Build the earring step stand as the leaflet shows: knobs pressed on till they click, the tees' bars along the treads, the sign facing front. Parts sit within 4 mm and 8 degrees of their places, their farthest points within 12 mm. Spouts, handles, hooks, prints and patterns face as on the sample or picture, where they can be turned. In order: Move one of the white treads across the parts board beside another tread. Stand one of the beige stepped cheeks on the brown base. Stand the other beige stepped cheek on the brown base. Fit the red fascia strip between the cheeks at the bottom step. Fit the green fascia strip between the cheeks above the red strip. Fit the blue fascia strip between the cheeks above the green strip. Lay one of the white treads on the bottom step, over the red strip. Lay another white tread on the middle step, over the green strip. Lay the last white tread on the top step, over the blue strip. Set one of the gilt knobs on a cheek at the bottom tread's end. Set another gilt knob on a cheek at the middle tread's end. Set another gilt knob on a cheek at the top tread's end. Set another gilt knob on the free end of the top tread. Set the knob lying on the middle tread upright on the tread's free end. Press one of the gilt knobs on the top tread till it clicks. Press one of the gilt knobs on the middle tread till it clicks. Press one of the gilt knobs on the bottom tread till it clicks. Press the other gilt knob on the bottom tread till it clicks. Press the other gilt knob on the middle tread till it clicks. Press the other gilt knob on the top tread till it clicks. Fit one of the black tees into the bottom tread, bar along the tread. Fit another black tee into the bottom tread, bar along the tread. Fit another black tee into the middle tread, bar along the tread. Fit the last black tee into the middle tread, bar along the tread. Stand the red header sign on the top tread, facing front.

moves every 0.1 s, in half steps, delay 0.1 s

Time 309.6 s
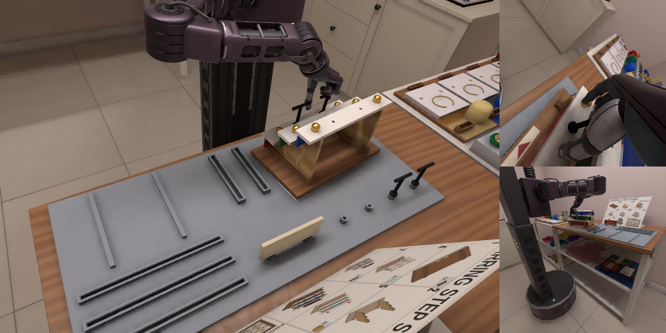C546 R553618431509599493577498563042t513502604i513577605m505536561r492534554l482532550e469569404

Rr499500502
R500514498
R500492498m500501503
R500472498e504476501
R502454500
R506438499498504500500m500500499
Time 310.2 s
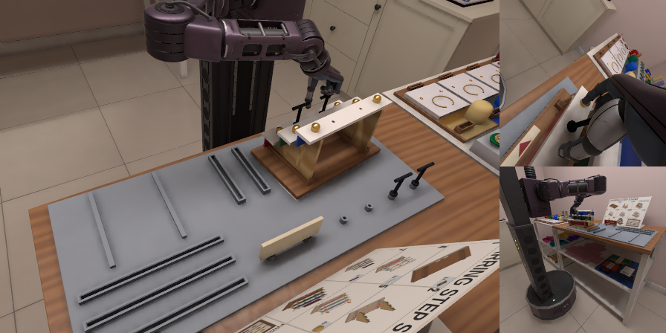C546 R553616430506600494577499563043t513502604i513577605m505537564r491534556l482532550e469568404

R512422491498506499500r500500499
R526418471495506497500
R543430448495506495500
R557456432495508495500e542480496
R565486422495508497500e554492493
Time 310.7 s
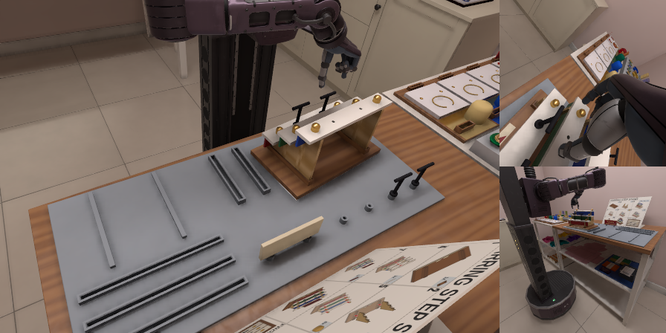C546 R558598424508599491580499560043t513502604i513577605m505537563r491534555l482532550e472559404

R568510419495506495500e553510491
R567528421495506495500e560518491
R565538422493506496500
R563542422493506498500
R563548424495506497500
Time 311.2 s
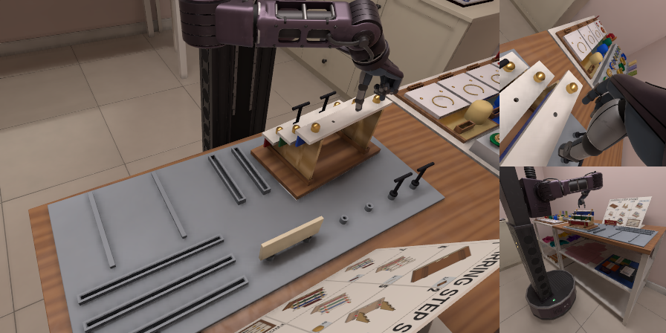C546 R575600402510599486583499555043t513502604i513577605m505537563r491534555l482532550e487561402

R562552427495506495500
R558558430493506496500
R555564432493506496500e573540512
R546568445495506497500e568538516
R530568465495504497500e549538512
